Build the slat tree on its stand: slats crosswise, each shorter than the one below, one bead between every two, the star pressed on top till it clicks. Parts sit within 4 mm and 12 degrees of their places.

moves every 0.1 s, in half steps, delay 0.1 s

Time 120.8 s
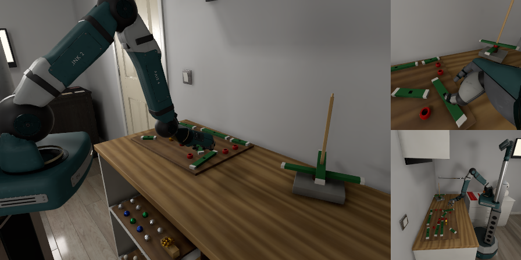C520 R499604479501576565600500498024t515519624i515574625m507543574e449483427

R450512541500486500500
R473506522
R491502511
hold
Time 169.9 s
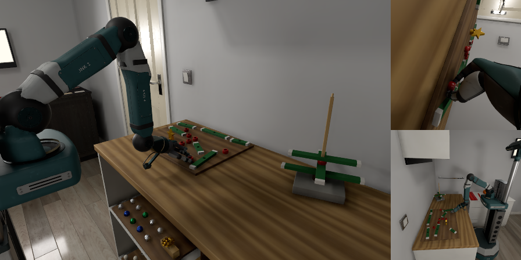C520 R489618484581559502497500600012t515526625i515564626m506544574e445496449

Rt502517495i502485495m500500497
Rt502518495i503484495m500500497
R498502500m500500497
Rt502516495m500500497
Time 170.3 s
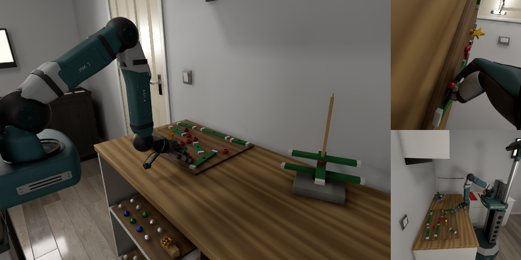C520 R489618484581559502497500600011t515527624i516563625m506544571e445496449

Rt502517495m500500497
hold
Rm500500497
hold
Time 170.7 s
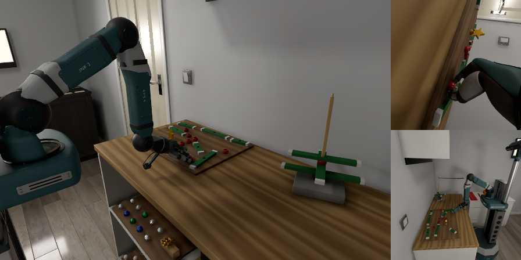C520 R489618484581558502497500600011t515528624i516563626m507544567e445496449

R498492500m500500497
R498476500
R510458495500502500500
R525446489500506500500m500501498
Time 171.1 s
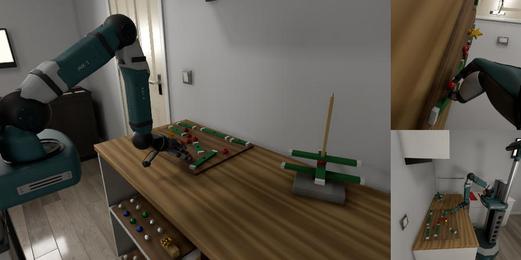C520 R489613484581559502498500600011t515528624i516563626m507544564e443491447

R545438479500510500500
R565428472500514500500
R578420465500516500500
R584416461500518500500
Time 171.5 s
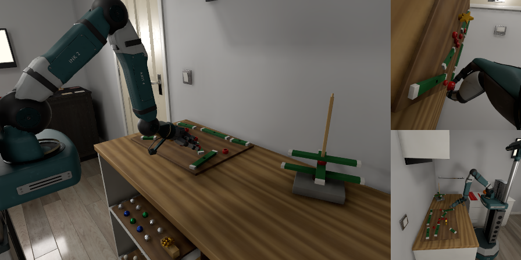C520 R502598478581559494507500600011t515528624i516563626m507545563e440480436

R586416459500518500500
R590416459500518500500
R590420457500516500500t504517496
R592420457500516500500
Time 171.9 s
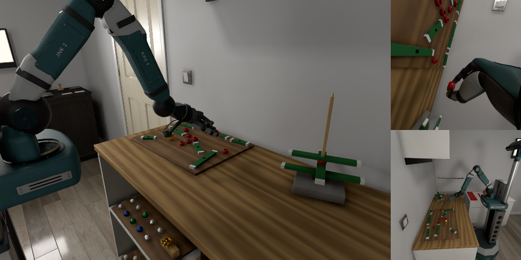C520 R520581470579559484520500598011t515528624i516563626m507545563e436471425

R592420457500516500500
R592422457500516498500
R594424455500514498500
R596426454500514500500
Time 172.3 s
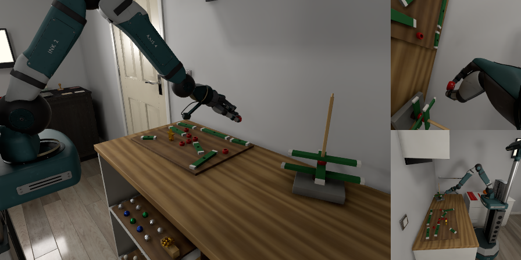C520 R540564461577559476530500595011t517528625i516563626m507545563e436469418

R597430452500514500500
R597432452500514500500
R599434452500512498500t501517495
R601438452500512498500
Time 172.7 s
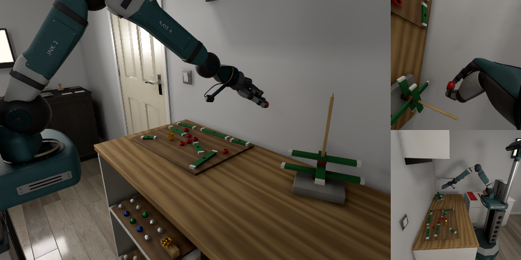C520 R561549451574559468540500592011t517528625i516563626m507545563e440471415

R603444452500512498500
R605450450500512500500
R607458450500512500500
R607466450500510498500
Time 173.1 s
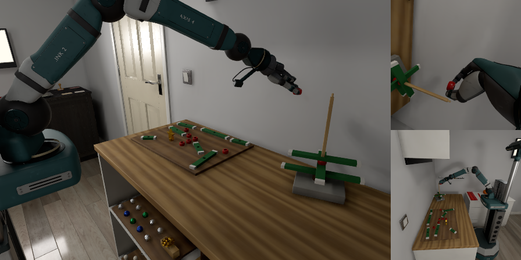C520 R583538440571559461548500588011t516528625i516563626m507545563e452480413

R594478457500508498500
R570488468500506498500
R541496482500504498500
R518498491
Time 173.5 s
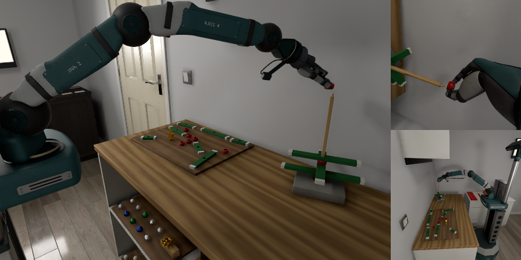C520 R598535433569559458552500585011t516528625i516563626m507545563e463493412

hold
R500500500500500498500
hold
hold
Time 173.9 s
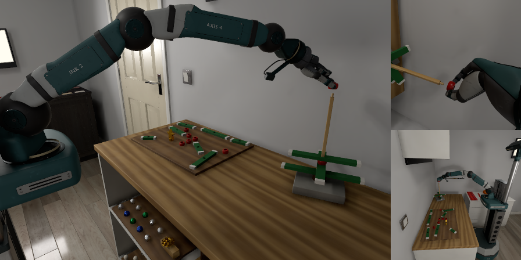C520 R599535433569558458552500585011t516528625i516563626m507545563e463494412

R500516500498498498500
R502528500
R502530500498498498500
R500524500
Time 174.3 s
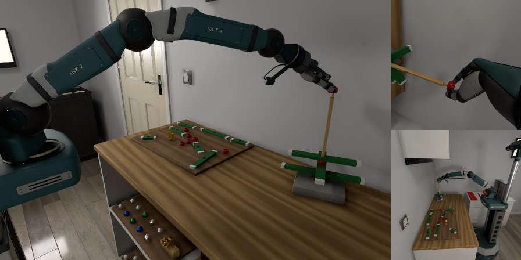C520 R599540433570557457552500586011t516528625i516563626m507545563e464494412

R498520500500500500500
R500522500
R502530500
R500542500
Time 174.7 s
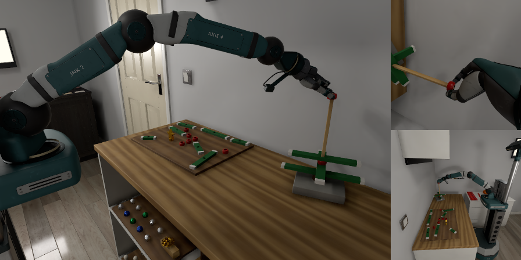C520 R599545433570557457552500586011t516528625i516563626m507545563e464496412

R498564500
R500584500
R500594500
R500596500
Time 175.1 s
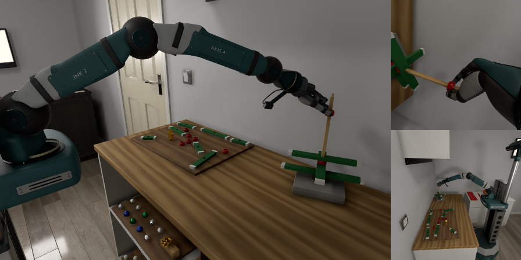C520 R599561433570557457552500586011t516528625i516563626m507545563e467501413

R500596500
R500598500
R498592500
R498582502
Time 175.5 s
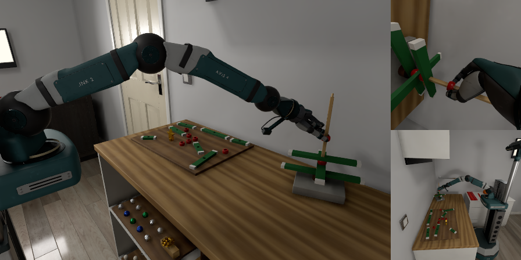C520 R599582433570557457552500586011t516528625i516563626m507545563e471510414

R500560502
R500538500t501513496i501488496
R498516500t500504499i500496499
Rt500499500i500501500
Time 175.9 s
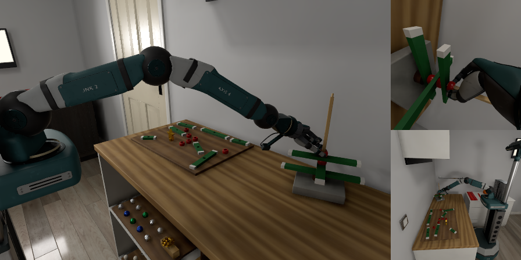C520 R599591433570557457552500586012t516528624i516564626m507545563e473516414

Rt500497500i500503500
Rt500495500i500505500
Rt500491500i500510500m500499505
Rt500494500i500508500m500499506
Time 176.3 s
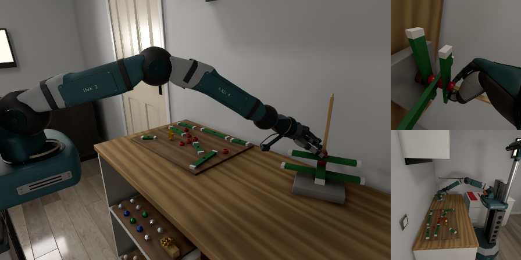C520 R599591433570557457552500586020t515522625i516570626m507545563e473516414

Rt500497500i500504500m500500506
Rm500500506
Rm500500505
Rm500499504
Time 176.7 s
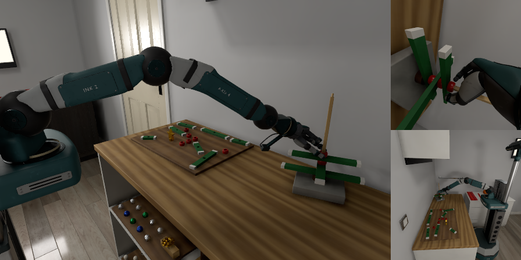C520 R599591433570557457552500586024t515519625i516574626m507544572e473516414

hold
hold
R490488507m500500501
R479476515500498500500
R468472528504498502500
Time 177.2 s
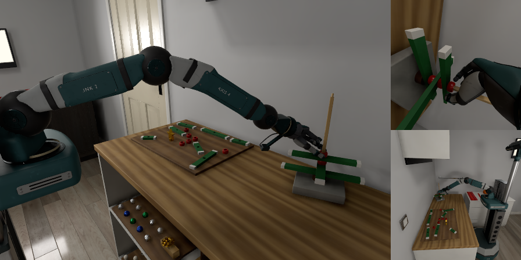C520 R598589434570557458551500586024t515519625i516574626m507543574e472512415

R462478542510500505500
R456488565521502511500
R449496583527504516500
R443504595529506518500
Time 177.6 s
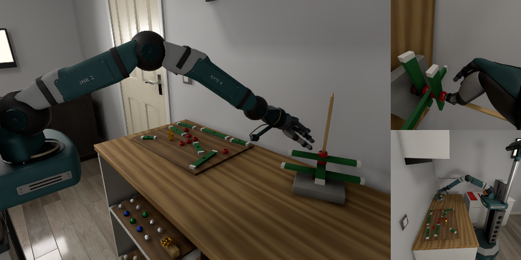C520 R589586445567565464552494585024t515519625i516574626m507543574e467504419

R440510602531506520500
R438516606531506522500
R438516606529508522500
R440516606529508522500
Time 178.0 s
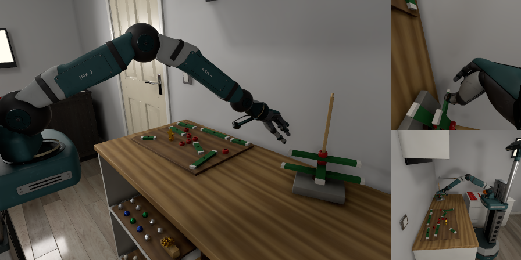C520 R575589467554581478557483580024t515519625i516574626m507543574e463501427

R440518606527508522500
R440520606527508524500
R438518606525510525500
R438518606525510525500
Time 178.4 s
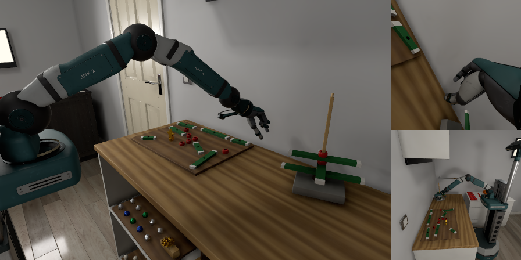C520 R562593489538592493566479572024t515519625i516574626m507543574e460502435

R438520606523510525500
R438522606522510527500
R440520606522512527500
R440520606520512527500
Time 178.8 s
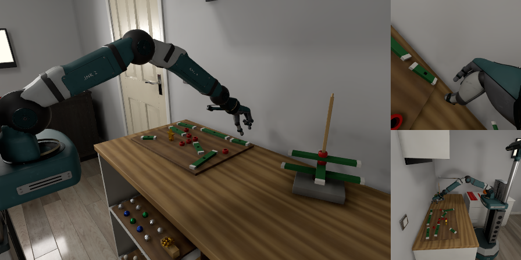C520 R548598511520598506575481563024t515519625i516574626m507543574e456507444

R438520606519512525500
R438522604517514525500
R440522604516514527500
R442522602515514525500
